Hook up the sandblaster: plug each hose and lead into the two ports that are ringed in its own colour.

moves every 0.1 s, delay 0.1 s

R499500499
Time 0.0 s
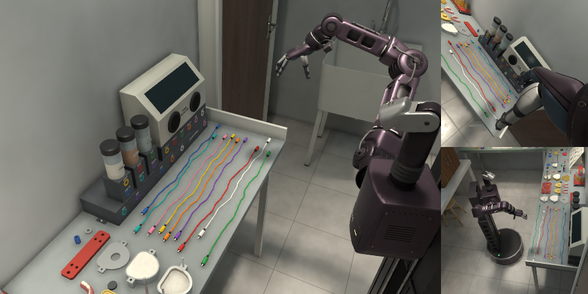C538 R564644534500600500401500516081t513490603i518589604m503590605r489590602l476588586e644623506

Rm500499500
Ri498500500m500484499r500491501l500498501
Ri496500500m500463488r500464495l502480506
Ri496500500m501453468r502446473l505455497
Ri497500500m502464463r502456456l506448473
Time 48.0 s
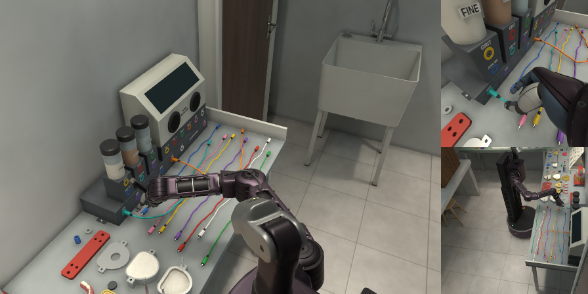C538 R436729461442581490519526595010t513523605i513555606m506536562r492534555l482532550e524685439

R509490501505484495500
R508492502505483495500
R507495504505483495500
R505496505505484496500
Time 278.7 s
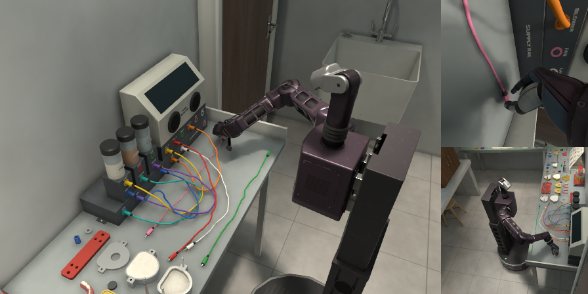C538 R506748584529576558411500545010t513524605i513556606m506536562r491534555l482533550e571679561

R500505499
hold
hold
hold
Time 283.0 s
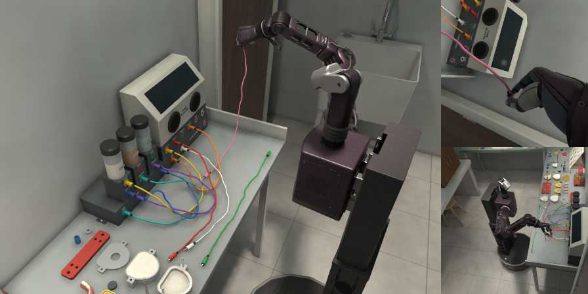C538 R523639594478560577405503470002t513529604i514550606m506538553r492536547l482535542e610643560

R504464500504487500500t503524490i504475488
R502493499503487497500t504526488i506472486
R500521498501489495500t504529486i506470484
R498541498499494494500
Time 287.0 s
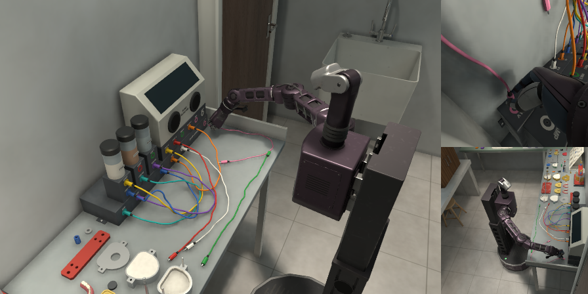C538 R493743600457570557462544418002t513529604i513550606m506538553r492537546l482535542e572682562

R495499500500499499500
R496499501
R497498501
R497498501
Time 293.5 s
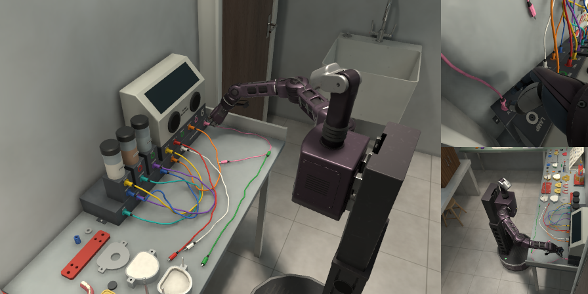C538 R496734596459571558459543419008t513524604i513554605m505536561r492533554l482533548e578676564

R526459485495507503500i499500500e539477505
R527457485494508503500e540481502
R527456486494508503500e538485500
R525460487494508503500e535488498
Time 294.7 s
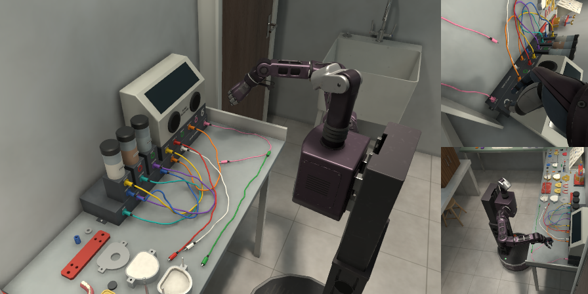C538 R517702586465575556440528425010t513523604i512555605m505537562r492533555l482533549e609661565

hold
B498504497
B494515489
B490527479
B489531476
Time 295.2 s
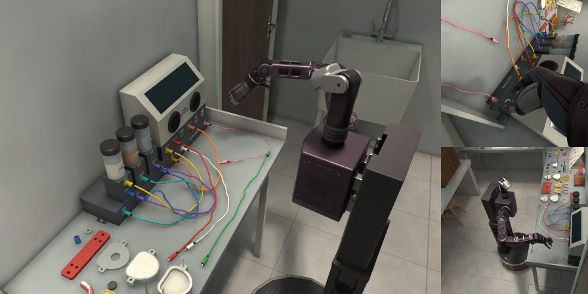C538 R519702585466576556438527426010t513523604i512555605m505537562r492533555l482533549e610661562

R500497495 B491525481
B496511492
hold
hold
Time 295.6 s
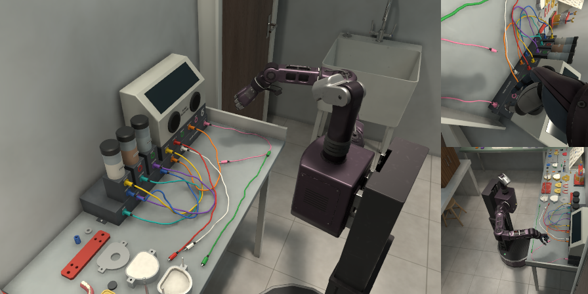C538 R524701575469575559435528430010t513523604i512555605m505537562r492533555l482533549e614661550

hold
R499498495500500500500
hold
hold
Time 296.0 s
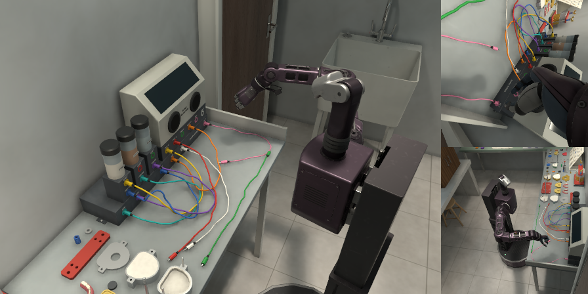C538 R524702578469575558435527429010t513523604i512555605m505537562r492533555l482533549e614661551

hold
hold
hold
hold
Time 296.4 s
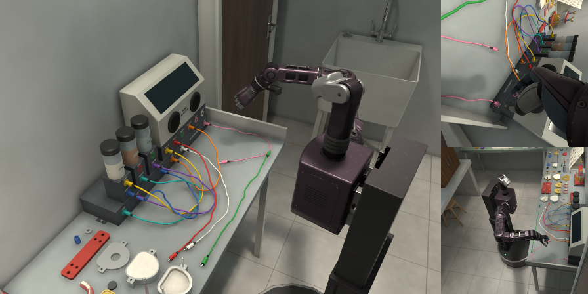C538 R524702577469575558435527429010t513523604i512555605m505537562r492533555l482533549e614662551

hold
R500501498499501499500
R501503497498503499500
R502506496497506498500
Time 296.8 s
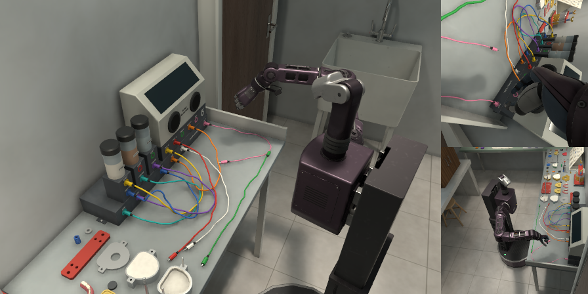C538 R524702577470576557434527430010t513523604i512555605m505537562r492533555l482533549e613662551

R502509494496508497500
R502511493495510496500
R503513492494512496500e499506501
R504514491493514496500e499507501
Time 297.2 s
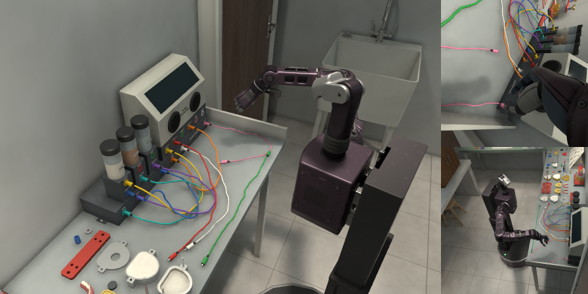C538 R525706575479580556428526436010t513523604i512555605m505537562r492533555l482533549e613662551

R504515490492516496500e498505501
R504516489492519496500e497505501
R503517488492521496500e495508502
R503518488492523497500
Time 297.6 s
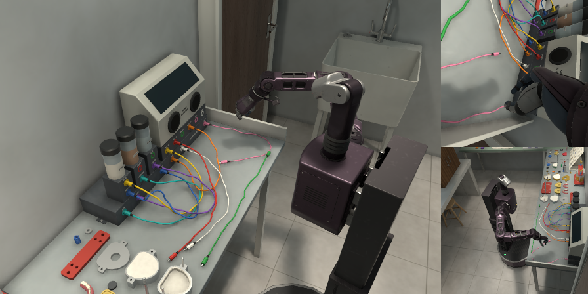C538 R527713571497587549416524452010t513523604i512555605m505537562r492533555l482533549e612664551

R503518487493524498500
R502518487493526499500
R501517486493528501500e497508501
R500516486493529503500e498510501
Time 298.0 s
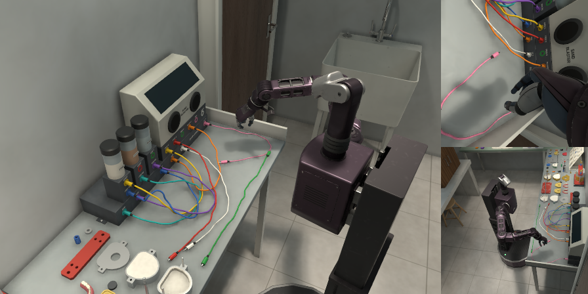C538 R529721566515592536404523482010t513523604i512555605m505537562r492533555l482533549e609667552

R499514486494529505500e497510501
R497514486494530506500e496510501
R495513486494530509500
R494511487495529511500
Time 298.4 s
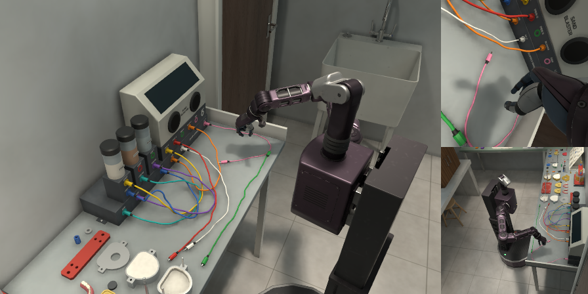C538 R529728560522596519404517523010t513523604i512555605m505537562r492533555l482533549e608671552

R494509487494528512500
R493508487494528514500
R492506487494527516500
R491504488493525517500
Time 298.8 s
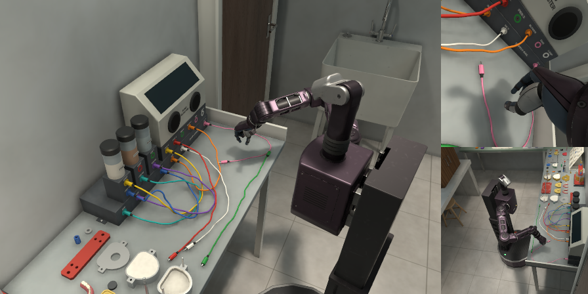C538 R526733554509600504420505560010t513523604i512555605m505537562r492533555l482533549e606675553

R491502489493524517500
R491500489493522518500
R491499489492520518500e498506499
R492498490492518517500e498505499
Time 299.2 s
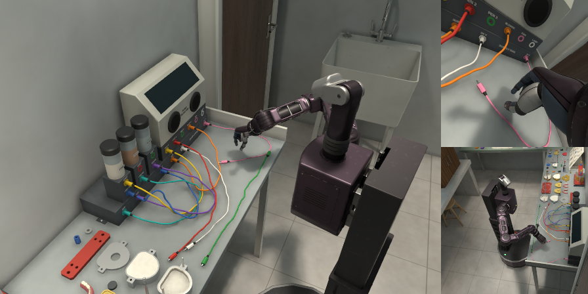C538 R520734549479598494449494586010t513523604i512555605m505537562r492533555l482533549e605680552

R493497490492516516500e498505499
R494497491493515516500e501506500
R495496492493513514500
R496496494494510512500
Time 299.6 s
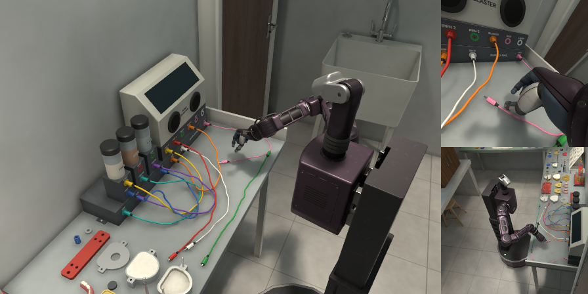C538 R517732545457590492470495595010t513523604i512555605m505537562r492533555l482533549e604682552

R496496495495508510500
R497497495496506508500
R498498496497504506500
R499499497
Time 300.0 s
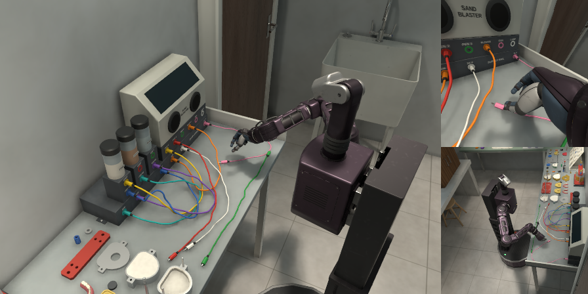C538 R515731543443582491483499599010t513523604i512555605m505537562r492533555l482533549e604684552

R500499498499501501500
hold
hold
hold
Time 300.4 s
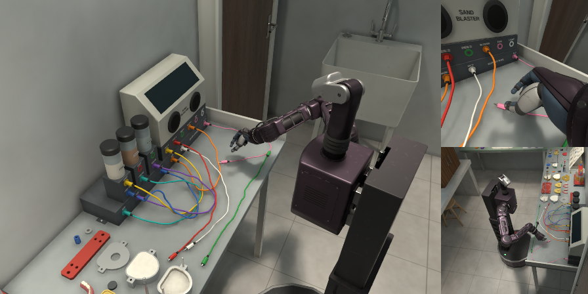C538 R515730543440580491485500599010t513523604i512555605m505537562r492533555l482533549e605685552

hold
R499500500
hold
hold
R500500499
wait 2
R500504499
R500508499
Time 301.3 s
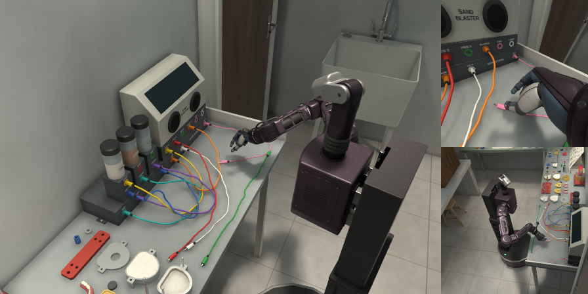C538 R515731543440580491485500599010t513523604i512555605m505537562r492533555l482533549e605685552

R500513499e497503499
R500518498
R499518499501500500500
R500517499
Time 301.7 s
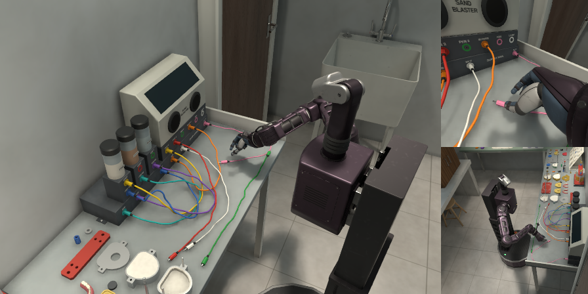C538 R515736543440580491485500599010t513523604i512555605m505537562r492533555l482533549e604687552

R500512499
R500507499
hold
hold
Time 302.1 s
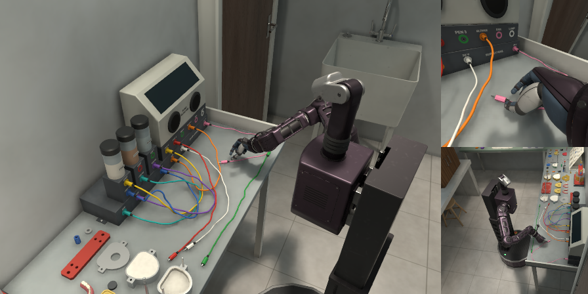C538 R515742543440580491485500599010t513523604i512555605m505537562r492533555l482533549e603689551

hold
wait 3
R496503500500499500500
R491506500500498500500
R488510501500498500500
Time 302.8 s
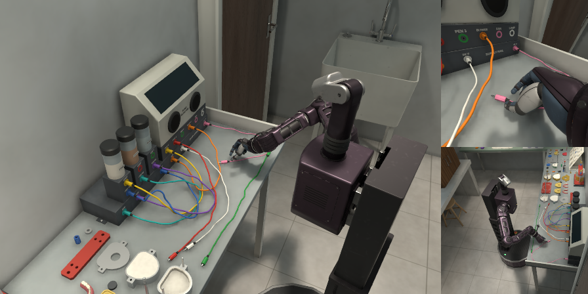C538 R514742543440580491484500599010t513523604i512555605m505537562r492533555l482533549e603690551

R487513501500498500500
R491513501500498500500
R496512500
R499509499
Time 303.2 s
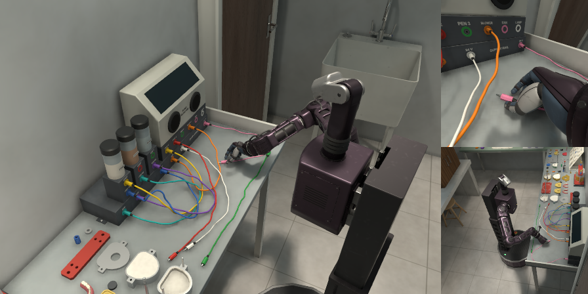C538 R509748544441580489481500598010t513523604i512555605m505537562r492533555l482533549e599693550

R499506499
R500503499
hold
hold
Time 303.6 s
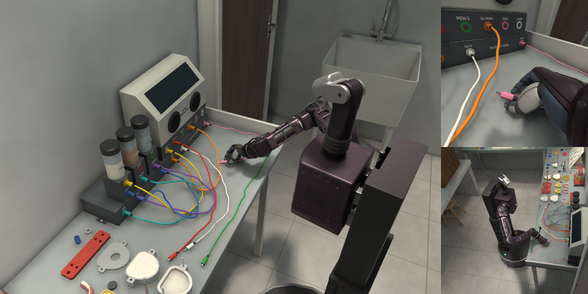C538 R509750544441580489481500598010t513523604i513555605m505537562r492533555l482533549e598694550

Rt499504500i500496500
hold
Rt499504500i500495500
Rt499504500i500494500
Rt499504500i501494500
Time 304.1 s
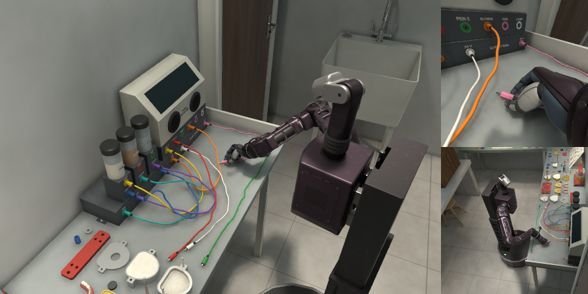C538 R509750544440580489481499598005t513526604i513552606m505537562r492533555l482533549e598694550

Rt499504500i501493500
Rt500509497i502488496m500500499r500501499
Rt502520492i504478490m500500497r500500498l501500498
Rt503528486i506471483r500500497
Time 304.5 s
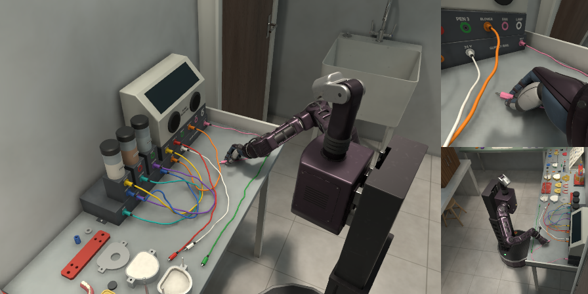C538 R509750544440580489481499598002t513528605i513549606m505537561r492534555l482533549e598694550

Rm500500497
Rt503529486i506472485m500500497r500500498l500500498
Ri506472485r500500498
Rm500500497r500500498l500500498
hold
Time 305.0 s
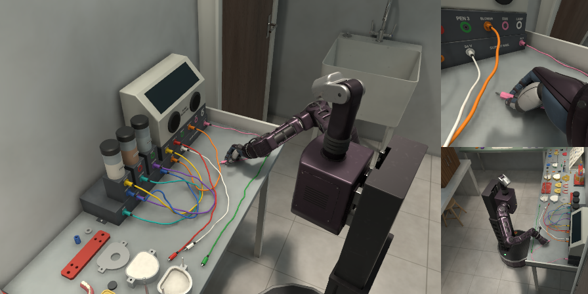C538 R509750544440580489481500598001t514529604i513549605m505537557r492533551l482533546e598694550

Rm500500498r500500498l500501498
R500500499m500500498r500500498e498496501
R500496499
R499488499
R499479500500501500500t502522491i504478490m500501498r500501499l500501498
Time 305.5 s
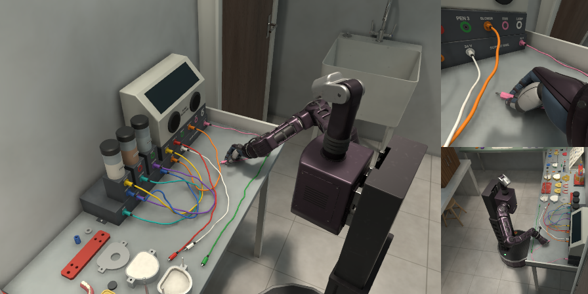C538 R509749544441580489481500598001t513529604i513549606m505537554r492533549l482534544e598693550

R499471502498503499500t501514496i503486495
R498464506494506499500
R496461510491509499500r499501499
R495462514490511498500i501485494e495478503
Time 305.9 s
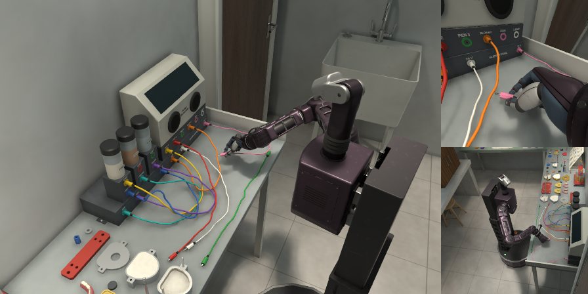C538 R509738546441580488486504599003t513529605i515549606m505538553r492534548l482535543e599688552

R494466516489512498500e495479503
R493470518488512499500e495483502
R493477521488513500500
R493483525488513501500t503514494r500501499
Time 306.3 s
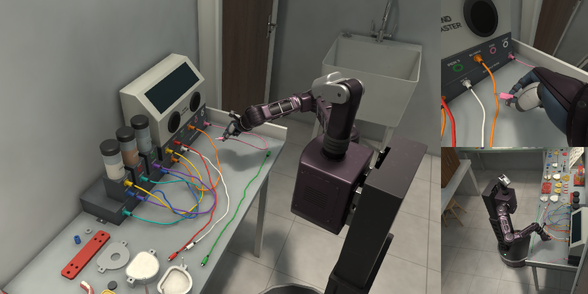C538 R506723553440579485503521598003t513528605i515549606m505538552r491535547l482535542e597679553

R492490529488513501500t504517493i502482493
R490496532489513502500t504520492i502479491
R488502533489512503500t504522491i501476489r500501500
R485506533489512503500t506524489i497474486
